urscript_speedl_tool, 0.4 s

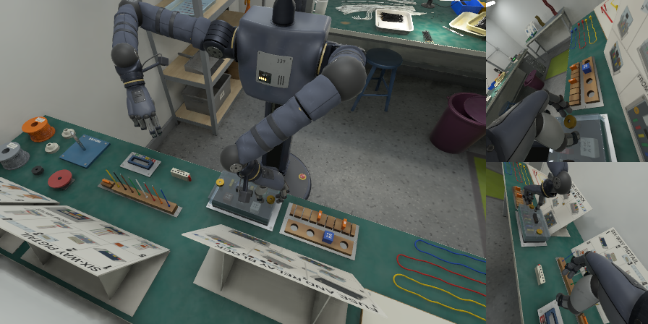R -295 584 603, 0 100 -1, 36 -1 -93, 36, tips 15 21 124, 23 72 125, 7 73 126, -10 40 66, -21 39 59. L 75 704 404, 1 100 0, -100 1 -7, 37, tips 18 -20 125, 24 -71 126, 6 -71 125, -10 -41 66, -21 -39 59. Base. Camera 796, -1 79 62, 100 2 0

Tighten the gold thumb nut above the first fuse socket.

speedl(in_tool([0.000, 0.000, 0.000, 0.00, 0.00, 0.00]), a=5) # right
rq_move(159) # right
set_thumb([0.000, 0.000, 0.000]) # right
set_index([0.000, 0.000, 0.000]) # right
set_middle([0.000, 0.000, 0.000]) # right
set_ring([0.000, 0.000, 0.000]) # right
set_little([0.000, 0.000, 0.000]) # right
speedl(in_tool([0.000, 0.000, 0.000, -0.01, 0.01, -0.01]), a=5) # left
rq_move(162) # left
set_thumb([-0.003, -0.007, 0.000]) # left
set_index([0.000, 0.000, 0.000]) # left
set_middle([0.000, 0.000, 0.000]) # left
set_ring([0.000, 0.000, 0.000]) # left
set_little([0.000, 0.000, 0.000]) # left
set_base([0.000, 0.000, 0.000])
